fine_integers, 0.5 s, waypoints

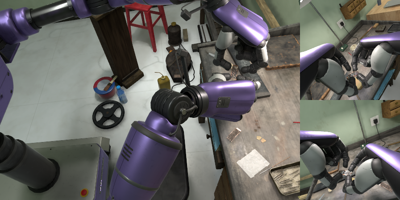R 1057 86 170, 29 78 -56, 93 -36 -3, 4, tips 29 60 195, 31 101 198, 11 79 110, -18 75 98, -39 73 89. L 1066 104 191, -4 -10 -99, -89 45 0, 13, tips 29 -53 196, 30 -110 198, 11 -74 126, -17 -74 110, -38 -70 100. Camera 833 -431 808, -10 58 -81, 99 -3 -15
105721,8551,17000,-19699,-13193,-10198,414,2937,5986,19496,3090,10131,19834,1113,7908,10950,-1787,7498,9789,-3852,7288,8866,106590,10415,19145,16050,-25959,887,1287,2912,-5299,19623,2999,-11010,19814,1148,-7402,12586,-1730,-7352,11041,-3821,-7038,10043

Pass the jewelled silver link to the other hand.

105725,8542,17005,-19699,-13191,-10199,0,2987,6584,19376,3211,9416,19533,1117,7832,11000,-1836,7567,9751,-3762,7277,8856,106862,11269,20021,16052,-25960,887,1339,2925,-5249,19623,3012,-11044,19802,1095,-7588,12987,-1725,-7157,11415,-3680,-6855,10359
